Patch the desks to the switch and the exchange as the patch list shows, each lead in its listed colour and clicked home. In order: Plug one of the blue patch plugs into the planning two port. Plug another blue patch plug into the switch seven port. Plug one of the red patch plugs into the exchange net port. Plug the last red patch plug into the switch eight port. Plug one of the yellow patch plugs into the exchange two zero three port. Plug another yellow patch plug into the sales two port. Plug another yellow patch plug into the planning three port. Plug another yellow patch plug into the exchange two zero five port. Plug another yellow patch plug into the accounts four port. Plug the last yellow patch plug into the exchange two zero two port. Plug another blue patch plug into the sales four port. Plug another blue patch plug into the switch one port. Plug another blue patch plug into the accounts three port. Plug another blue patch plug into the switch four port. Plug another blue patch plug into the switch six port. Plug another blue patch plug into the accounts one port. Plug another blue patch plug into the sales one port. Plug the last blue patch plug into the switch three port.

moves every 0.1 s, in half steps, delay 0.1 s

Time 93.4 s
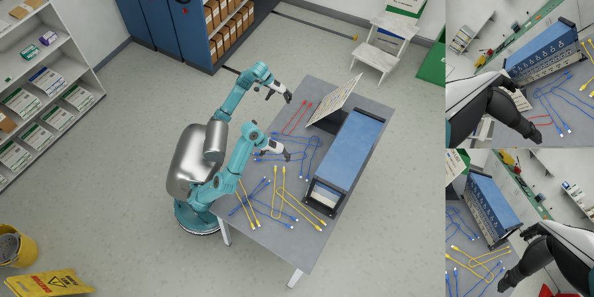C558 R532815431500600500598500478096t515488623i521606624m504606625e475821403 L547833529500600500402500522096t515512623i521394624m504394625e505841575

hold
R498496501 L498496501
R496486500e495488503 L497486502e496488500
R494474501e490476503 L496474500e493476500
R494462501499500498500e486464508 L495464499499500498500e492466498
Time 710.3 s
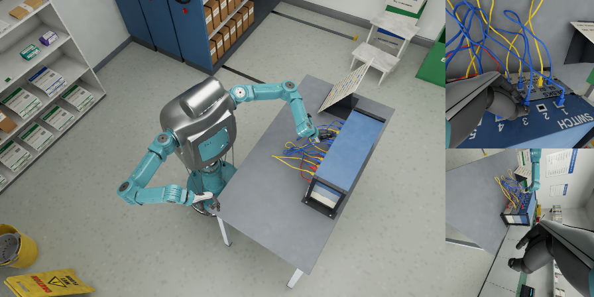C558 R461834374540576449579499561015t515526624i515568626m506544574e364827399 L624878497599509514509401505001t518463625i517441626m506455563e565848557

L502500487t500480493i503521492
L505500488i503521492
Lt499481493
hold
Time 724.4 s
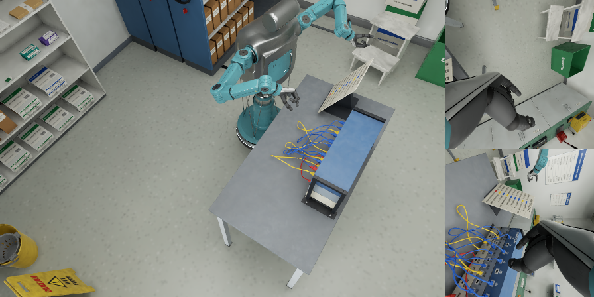C558 R567834517540576449580499561015t515526624i515568626m506544574e470827543 L707860659599499483497401489043t515493624i515413625m506457574e659826730

L496526493521532497500
L498528492520532495500
L498528492521532493500
L498528492521532493500
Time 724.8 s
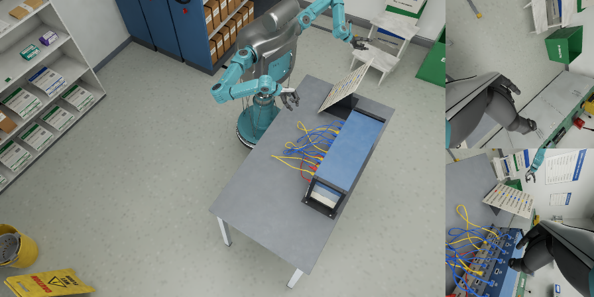C558 R567834517540576449580499561015t515526624i515568626m506544574e470827543 L706866657592500460489404475046t515495624i515412625m506457574e656822733

L497528490521532493500
L498528492521532493500
L498528492518532492500
L498528492518532492500
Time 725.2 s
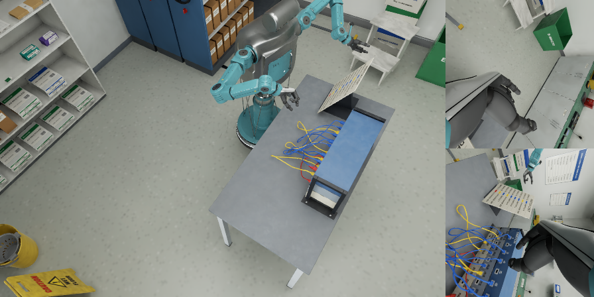C558 R567834517540576449580499561015t515526624i515568626m506544574e470827543 L705872654580502440476409465046t515495624i515412625m506457574e654819735

L499526491519532489500
L499526491519532489500
L499526491519532489500
L499526491519532489500
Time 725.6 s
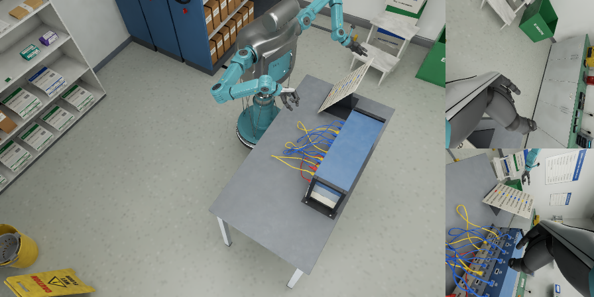C558 R567834517540576449580499561015t515526624i515568626m506544574e470827543 L704877651564506423460417461046t515495624i515412625m506457574e653818735

L499526494518532487500
L499524491517532486500
L499524491515530487500e501508502
L501524490515530487500e501510502
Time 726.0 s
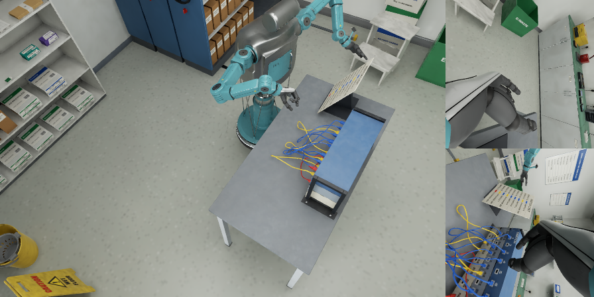C558 R567834517540576449580499561015t515526624i515568626m506544574e470827543 L703883649546511412443427462046t515495624i515412625m506457574e653818735

L501524490514532485500
L499526491516532484500
L498524489516532484500
L500526488514532485500
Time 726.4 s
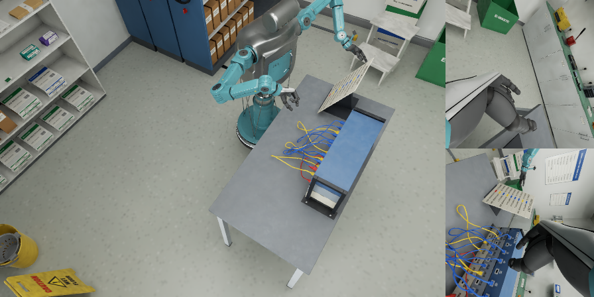C558 R567834517540576449580499561015t515526624i515568626m506544574e470828543 L703888646525517405427439469046t515495624i515412625m506457574e654820734

L501524490513532483500
L501524490512532481500
L500524488511532482500
L500526488511530482500
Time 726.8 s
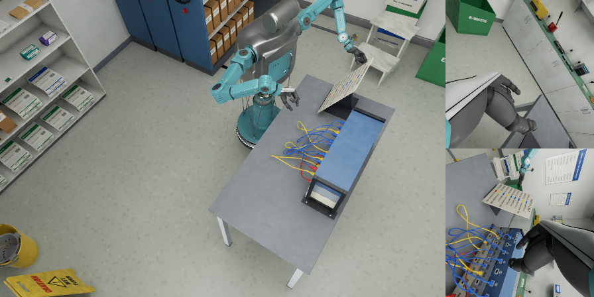C558 R567834517540576449580499561015t515526624i515568626m506544574e470828543 L702894644505524403414451484046t515495624i515412625m506457574e656824733

L499526487511530482500
L499526487511532482500
L499524487510532481500
L499526487509532479500
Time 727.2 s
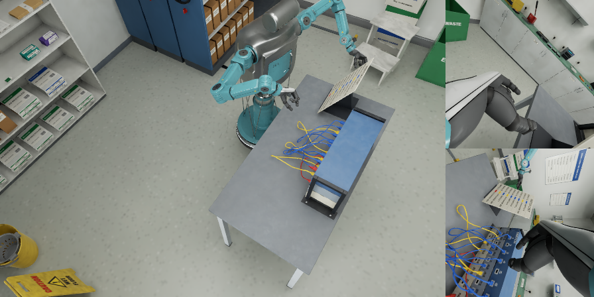C558 R567834517540576449580499561015t515526624i515568626m506544574e470828543 L701900641487532406407464501046t515495624i515412625m506457574e658829732

L498526485509532479500
L497526483509532479500
L497524483506532478500
L495526482506532478500
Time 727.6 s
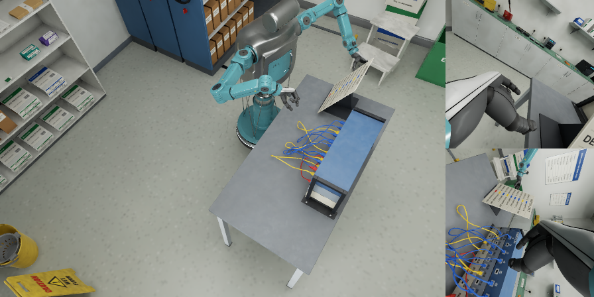C558 R567834517540576449580499561015t515526624i515568626m506544574e470828543 L700906638471540413405478522046t515495624i515412625m506457574e661834728

L494526481506532478500
L493526479506532478500
L493526479504530479500
L492526477502528480500
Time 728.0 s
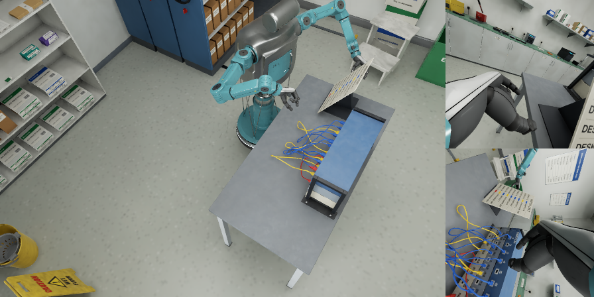C558 R567834517540576449580499561015t515526624i515568626m506544574e470828543 L698911634459548423410491542046t515495624i515412625m506457574e664840723

L489526476502526483500
L488524475501522486500
L483526471501514490500
L479528468
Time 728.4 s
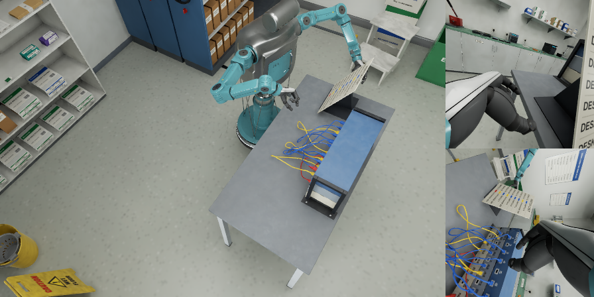C558 R567834517540576449580499561015t515526624i515568626m506544574e470828543 L695917629453554430417500556046t515495624i515412625m506457574e666846718

L485520478
hold
hold
hold
L499502498
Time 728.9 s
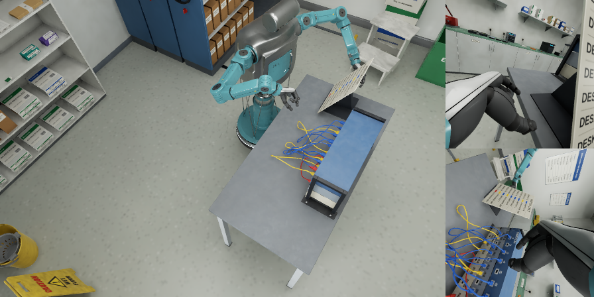C558 R567834517540576449580499561015t515526624i515568626m506544574e470828543 L693920626453554430417500556046t515495624i515412625m506457574e666848717

L497504495
L496506493
L495506491
L495506491
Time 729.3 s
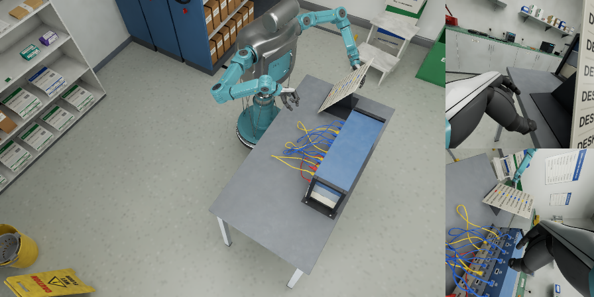C558 R567834517540576449580499561015t515526624i515568626m506544574e470828543 L693921625453554430417500556046t515495624i515412625m506457574e666849716

L493506492
L493506492
L495506491
L495506491
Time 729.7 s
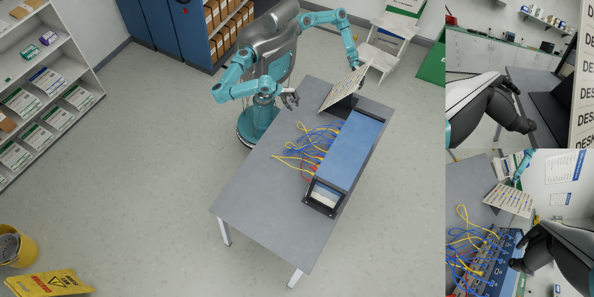C558 R567834517540576449580499561015t515526624i515568626m506544574e470828543 L691922623453554430417500556046t515495624i515412625m506457574e666850715

L495506491
L493506492
L493506492
L495506491
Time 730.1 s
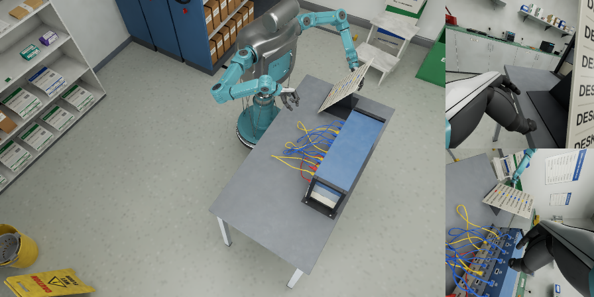C558 R567834517540576449580499561015t515526624i515568626m506544574e470828543 L690923621453554430417500556046t515495624i515412625m506457574e666852714

L495506491
L495506491
L495506491
L495506491
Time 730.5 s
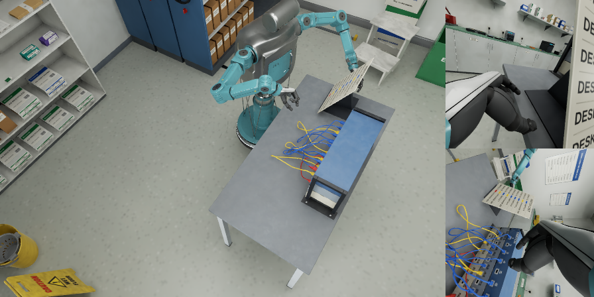C558 R567834517540576449580499561015t515526624i515568626m506544574e470828543 L689925619453554430417500556046t515495624i515412625m506457574e666853713

L493506492
L493504492
L495504491
L495506491
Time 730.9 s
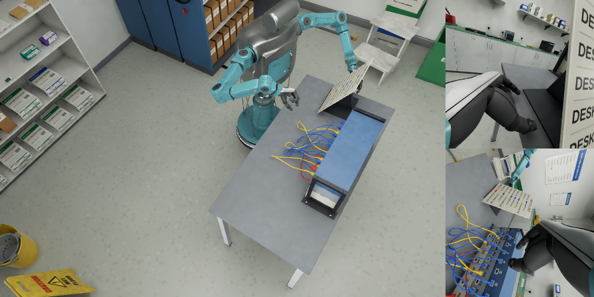C558 R567834517540576449580499561015t515526624i515568626m506544574e470828543 L688926618453554430417500556046t515495624i515412625m506457574e666854712

L495508491
L493506492
L493506492
L495506491
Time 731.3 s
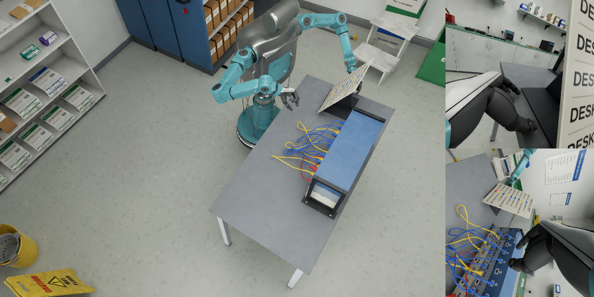C558 R567834517540576449580499561015t515526624i515568626m506544574e470828543 L686927616453554430417500556046t515495624i515412625m506457574e666856711

L495506491
L497508495
L499510498
L500510500
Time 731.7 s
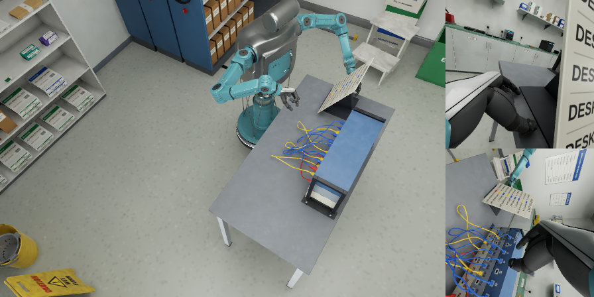C558 R567834517540576449580499561015t515526624i515568626m506544574e470828543 L686929615453554430417500556046t516495624i515412625m506457574e666857710

L500500500
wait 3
Lt498499500
hold
hold
L495500496
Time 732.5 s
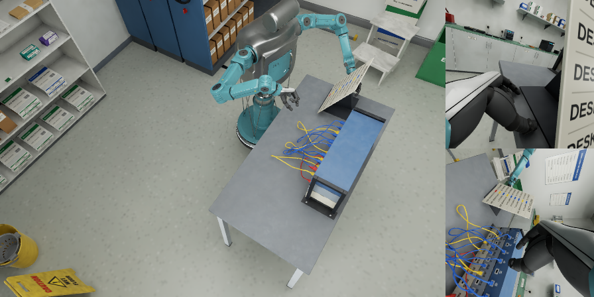C558 R567834517540576449580499561015t515526624i515568626m506544574e470828543 L686928615453554430417500556046t516495624i515412625m506457574e666857710

L489500488
L484502479
L482502476
L476502470
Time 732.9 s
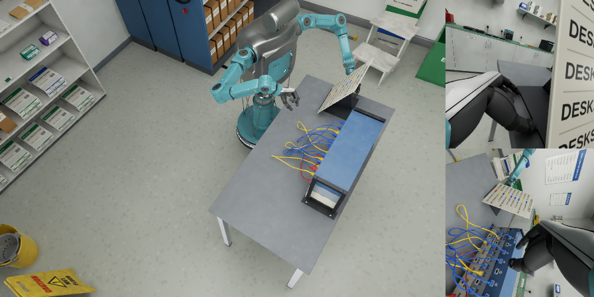C558 R567834517540576449580499561015t515526624i515568626m506544574e470828543 L684928612453554430417500556045t515494624i515412625m506457574e665859710

L471502466
L468502461
L466502457t498500500
L466502457
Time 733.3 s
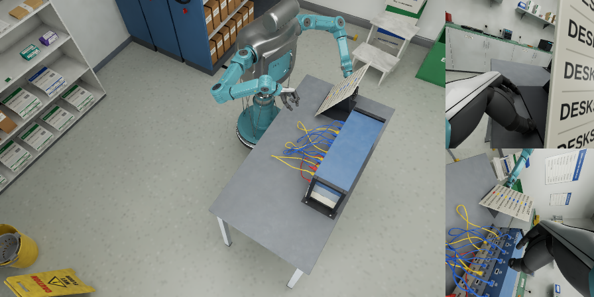C558 R567834517540576449580499561015t515526624i515568626m506544574e470828543 L678928605453554431417500556045t515494624i515412625m506457574e663864708

L464502458t498501500
L466502457
L466502457
L468502461
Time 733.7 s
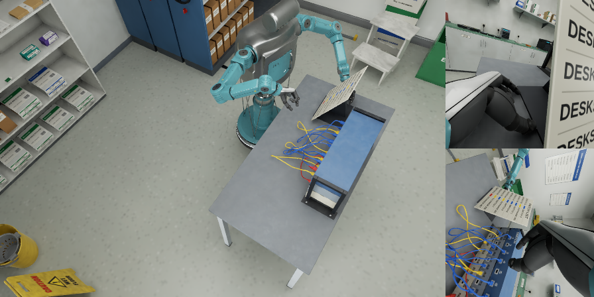C558 R567834517540576449580499561015t515526624i515568626m506544574e470828543 L670928596452554431418500557046t515495624i515412625m506457574e659874706

L470502464500498500500t499500500
L486498483i499500500
L509492508
L523484524
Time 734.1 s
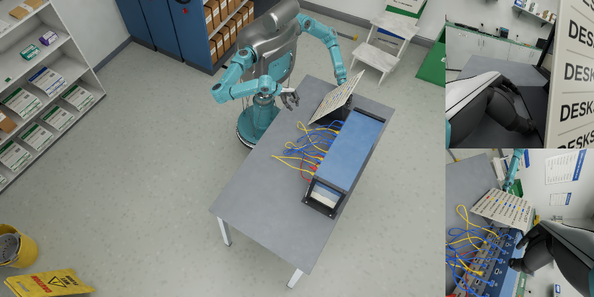C558 R567834517540576449580499561015t515526624i515568626m506544574e470828543 L666928591453554431417500556046t514495624i515412625m506457574e655878705

L522478526t501500500
L516478521i501500500
L513478515
L509484511
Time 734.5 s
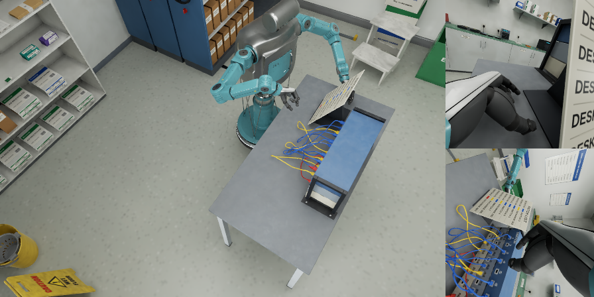C558 R567834517540576449580499561015t515526624i515568626m506544574e470828543 L670924596453554430417500556046t515495624i515412625m506457574e659872709

hold
hold
L504498502
L515488522
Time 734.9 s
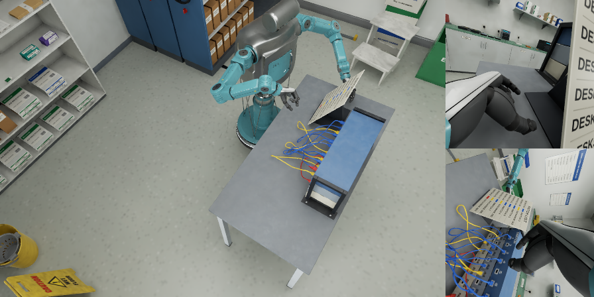C558 R567834517540576449580499561015t515526624i515568626m506544574e470828543 L671922597453554430417500556046t515495624i515412625m506457574e659870709

L525474543
L530464561
L534458571
L528454576
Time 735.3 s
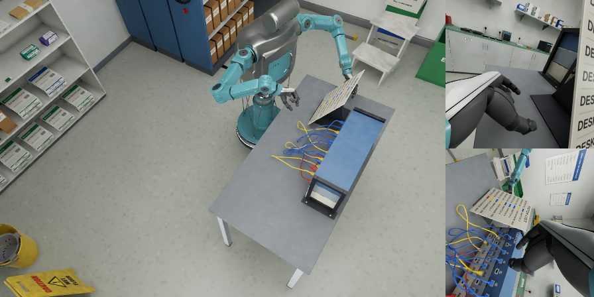C558 R567834517540576449579499561015t515526624i515568626m506544574e470828543 L676916607453554430417500556046t515495624i515412625m506457574e664855716

L515450579
L496454574
L483458563
L482464552
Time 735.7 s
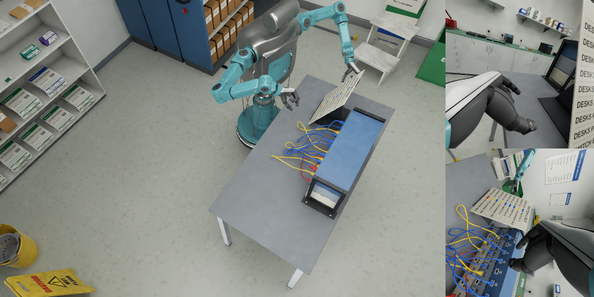C558 R567834517540576449579499561015t515526624i515568626m506544574e470828543 L679906623453554430417500555046t515495624i515412625m506457574e663837725

L484470541
L489482525
hold
hold
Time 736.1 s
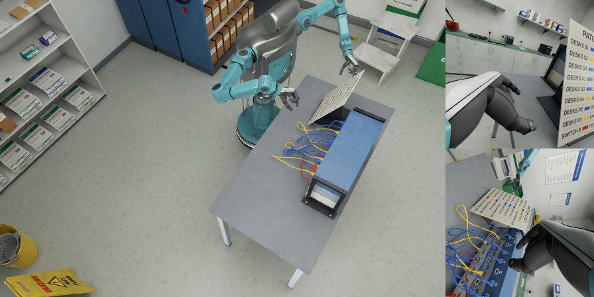C558 R567834517540576449580499561015t515526624i515568626m506544574e470828543 L676901630453554430417500556046t515495624i515412625m506457574e661830728

hold
hold
hold
hold
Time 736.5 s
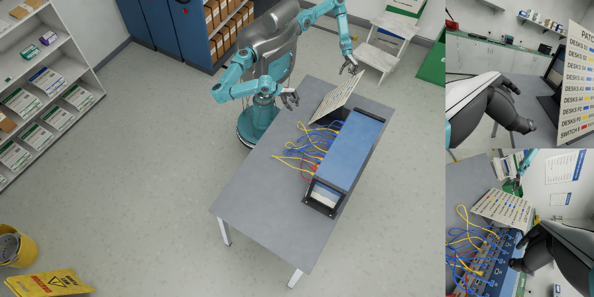C558 R567834517540576449580499561015t515526624i515568626m506544574e470828543 L676901630453554430417500556046t515495624i515412625m506457574e661830728

hold
hold
hold
hold
